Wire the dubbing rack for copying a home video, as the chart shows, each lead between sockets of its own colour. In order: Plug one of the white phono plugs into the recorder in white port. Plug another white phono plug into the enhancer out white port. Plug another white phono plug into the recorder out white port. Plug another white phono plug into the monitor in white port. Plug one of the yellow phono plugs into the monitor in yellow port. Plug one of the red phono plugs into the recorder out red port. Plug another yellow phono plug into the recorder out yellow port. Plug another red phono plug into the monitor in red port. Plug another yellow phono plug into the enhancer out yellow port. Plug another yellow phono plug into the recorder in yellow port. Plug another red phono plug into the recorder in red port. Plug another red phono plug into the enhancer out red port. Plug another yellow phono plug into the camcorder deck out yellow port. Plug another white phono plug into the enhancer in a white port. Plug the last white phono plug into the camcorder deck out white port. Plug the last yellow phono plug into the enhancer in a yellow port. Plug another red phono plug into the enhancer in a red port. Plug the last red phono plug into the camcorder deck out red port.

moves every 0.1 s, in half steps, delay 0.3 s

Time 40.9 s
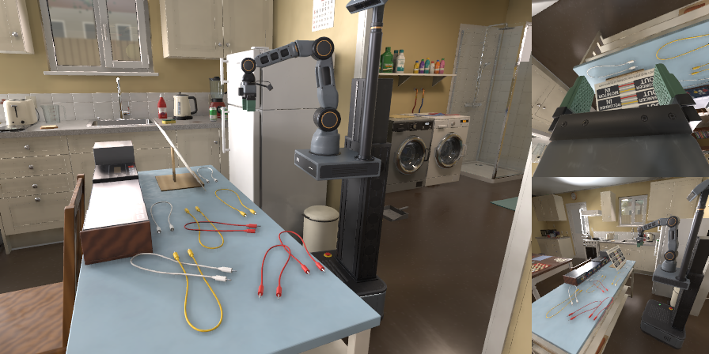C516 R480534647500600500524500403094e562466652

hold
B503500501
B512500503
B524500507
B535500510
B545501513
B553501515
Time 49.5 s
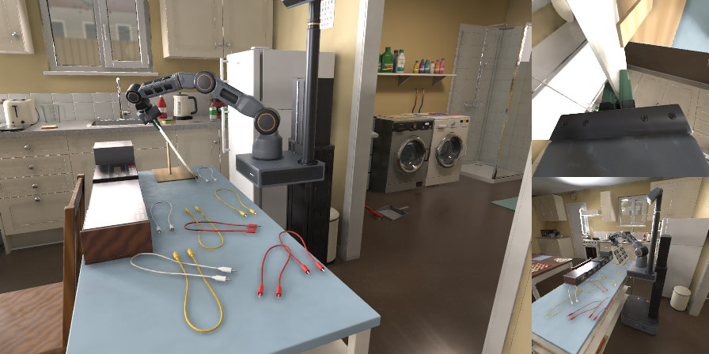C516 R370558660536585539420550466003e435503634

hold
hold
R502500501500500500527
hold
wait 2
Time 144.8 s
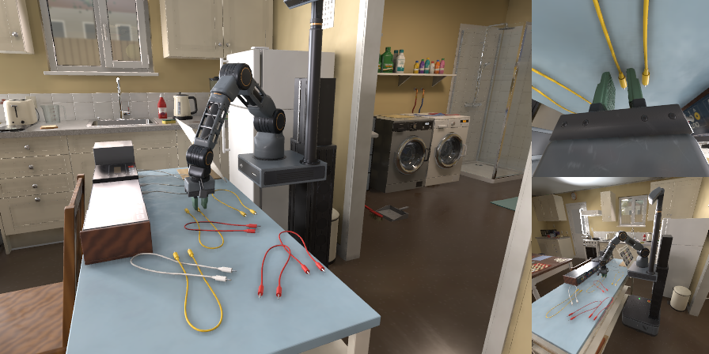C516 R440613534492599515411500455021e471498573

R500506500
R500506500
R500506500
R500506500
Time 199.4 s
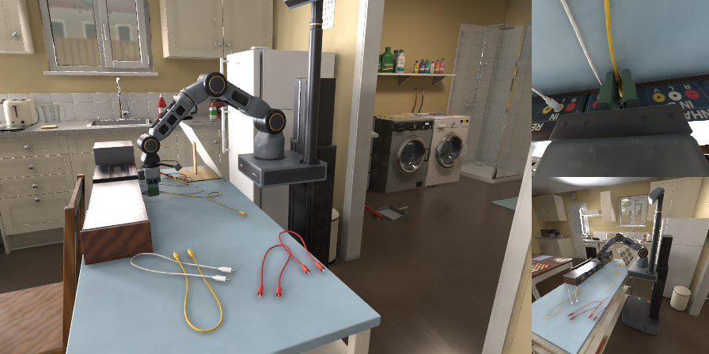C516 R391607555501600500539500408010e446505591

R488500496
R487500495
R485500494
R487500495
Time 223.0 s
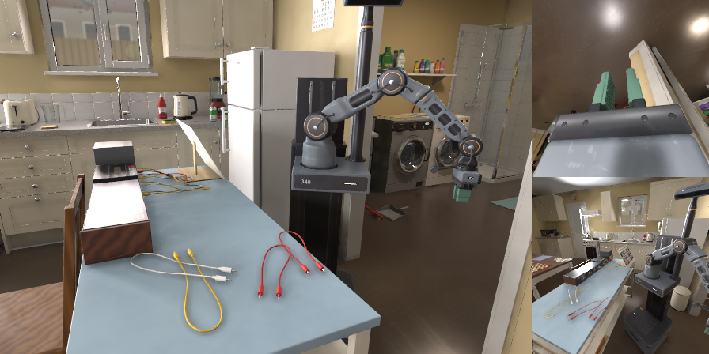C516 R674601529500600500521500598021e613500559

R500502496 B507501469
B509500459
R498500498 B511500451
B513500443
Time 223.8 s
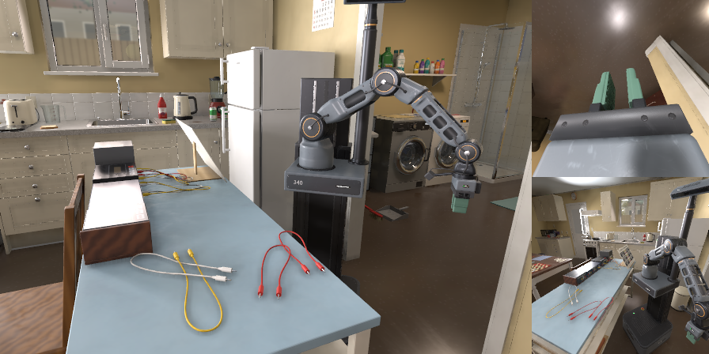C516 R650601496500600500543500590021e601500542

B519499415
B519499414
B520499413
B519499416
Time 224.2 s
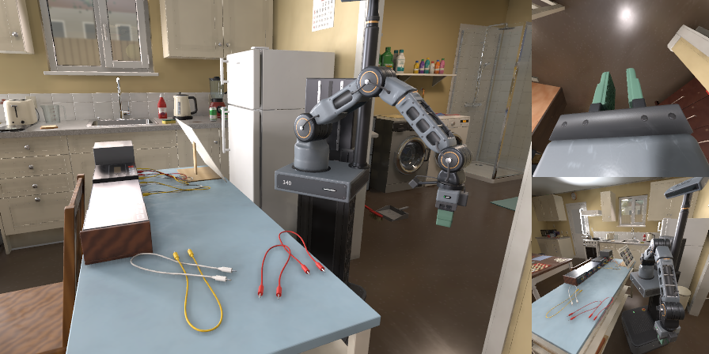C516 R625601472500600500561500579021e583500526

B519499418
B518499421
B517499426
B516499431
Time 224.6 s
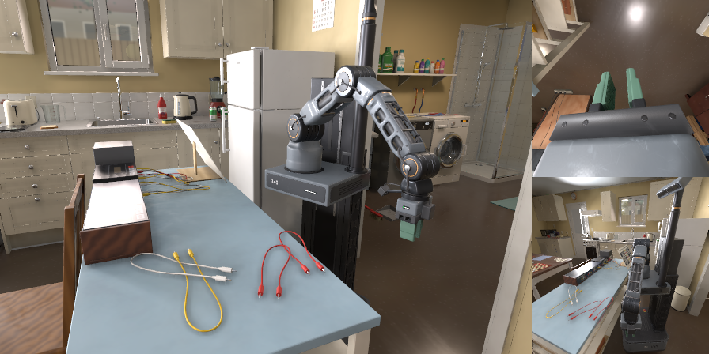C516 R584601450500600500580500560021e561500514

B514499439
B512499448
R502500501 B510499458
B508499467
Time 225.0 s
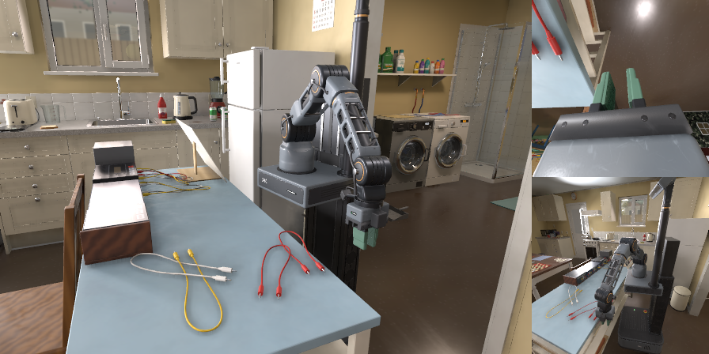C516 R553601442500600500590500544021e542500508

R502500501 B506500476
B504500487
R504500500
R503500499
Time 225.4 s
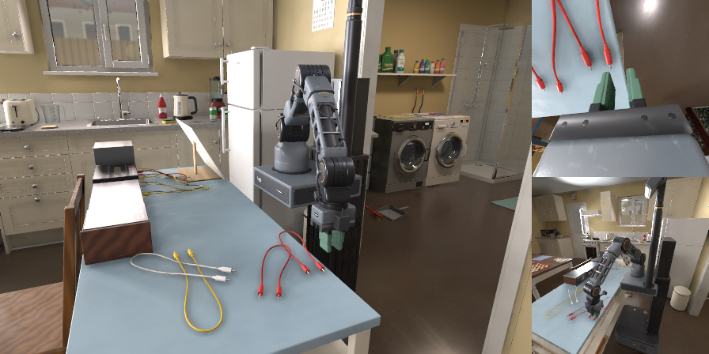C516 R537601440500600500594500535021e531500507

hold
hold
R491522516500504500500 B500500500
R484546530500506500500
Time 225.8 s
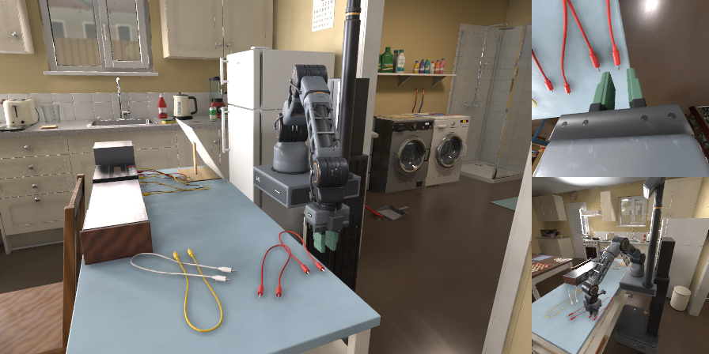C516 R537601440500600500594500535021e530500507

R485556529500506500500
R492550518
R496536507
R498522503
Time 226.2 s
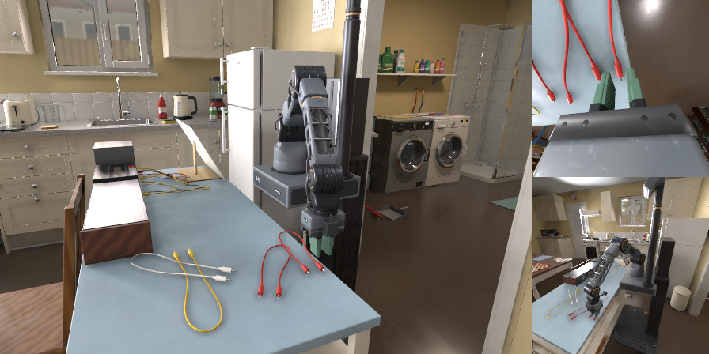C516 R535609444500600500595500532021e529501506

R500514500
R500510500
R500508500
R500508500
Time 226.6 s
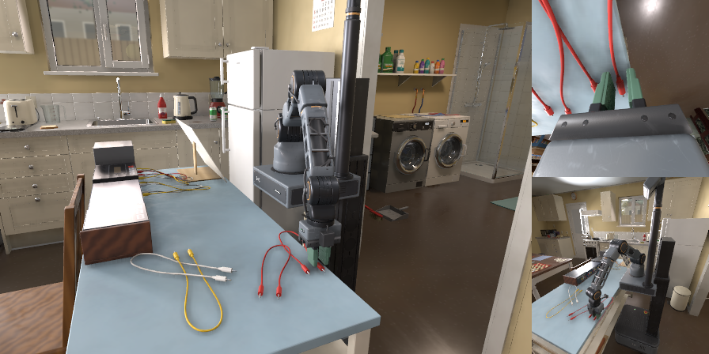C516 R534615445500600500595500532021e529504504

hold
hold
R500502500500500500479
hold
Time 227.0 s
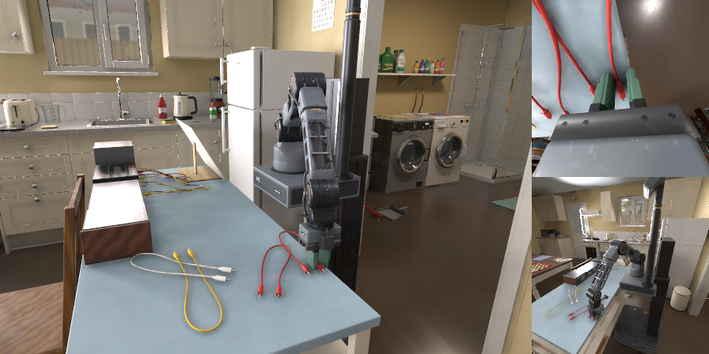C516 R534616445500600500595500532021e529505504

hold
hold
hold
hold
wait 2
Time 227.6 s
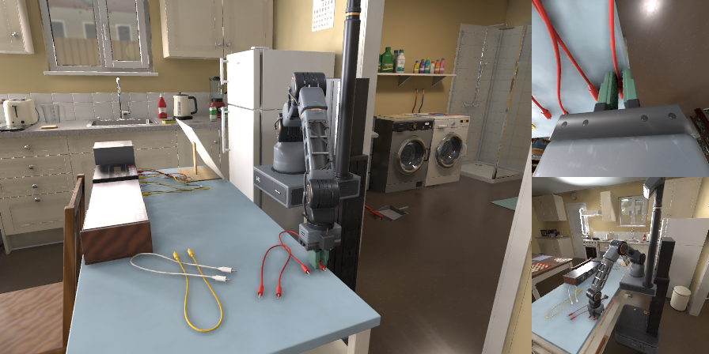C516 R534616445500600500595500532011e529505504

R498474499
R497444501500502500500
R490428508500504500500
R477432519500510500500
R446452540500522500500
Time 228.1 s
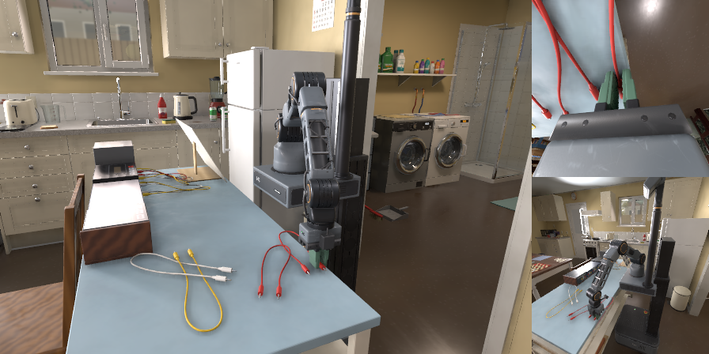C516 R534611445500600500595500531010e529502506

R418470565500534500500
R401480577501540498500
R400480578503542499500
R403482575502542501500
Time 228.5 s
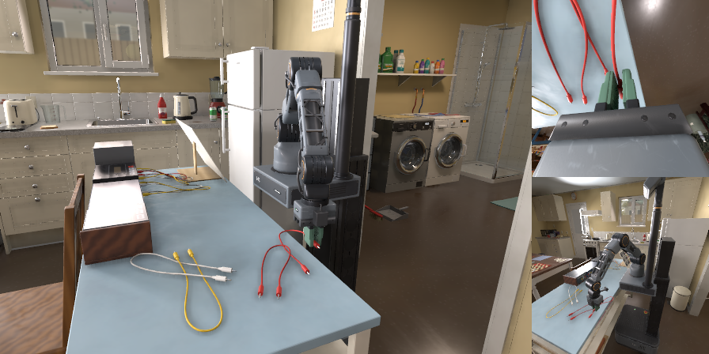C516 R526601452500600499598500520010e523490514

R402482577501542503500
R403482578502540501500
R403484578500540500500
R400488578500538500500
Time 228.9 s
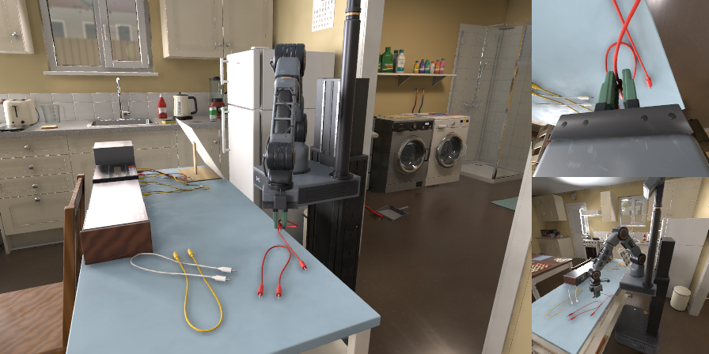C516 R504596468500600500599499488010e513482525

R401492581502534501500
R403498582502528501500
R403504582502524501500
R402506584502524501500
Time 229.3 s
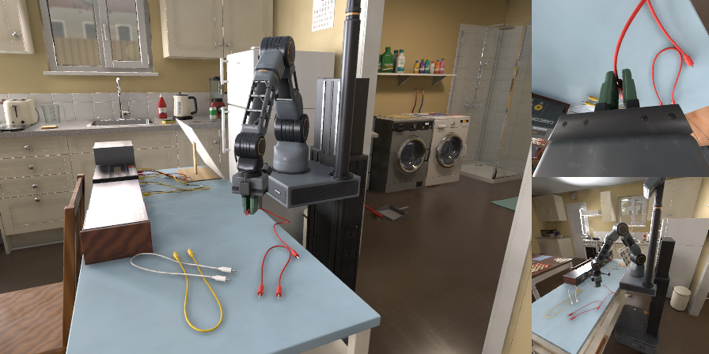C516 R483593485501600499592499460010e505477535

R404508585502522501500
R404508585502522501500
R406508581502522501500
R405508583502522501500
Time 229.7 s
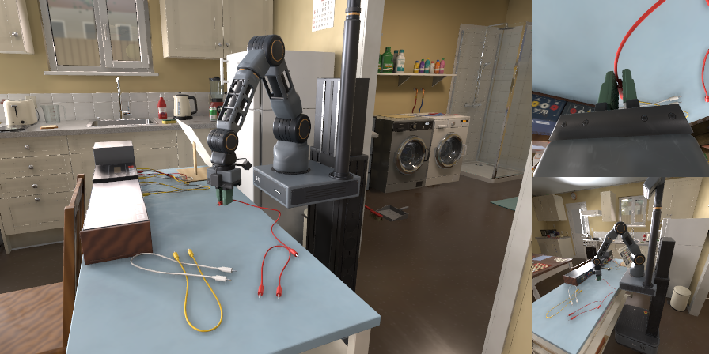C516 R460594505501600500581499442010e495477543

R405508583502522501500
R401508586502522501500
R401508586502522501500
R404508585502522501500
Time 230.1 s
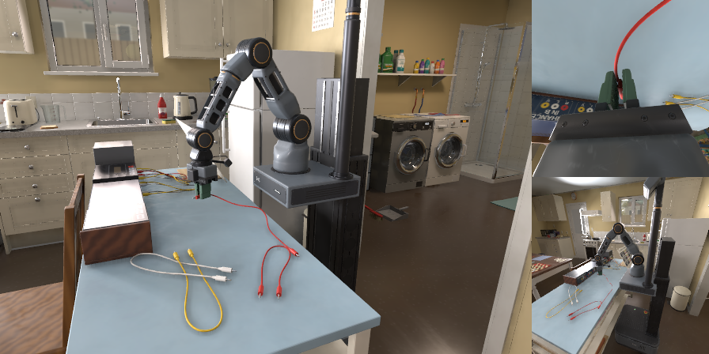C516 R442595520501600500572499431010e485480550

R404510585502522501500
R402510584502522501500
R403508582502522501500
R406508581502522501500
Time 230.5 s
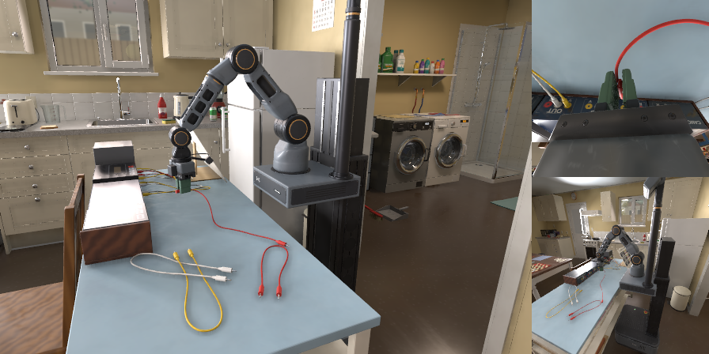C516 R421597539501600500559499420010e473486558

R409508579500520500500
R429506561499514502500
R452504542501510503500
R473502521502506501500
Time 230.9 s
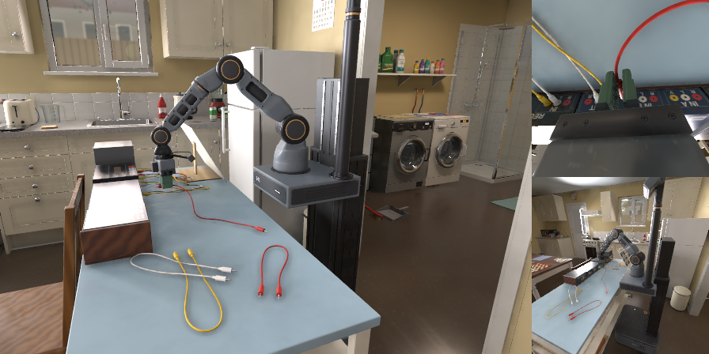C516 R401599556502600500545500411010e463495566

R488502509
hold
R498500499
hold
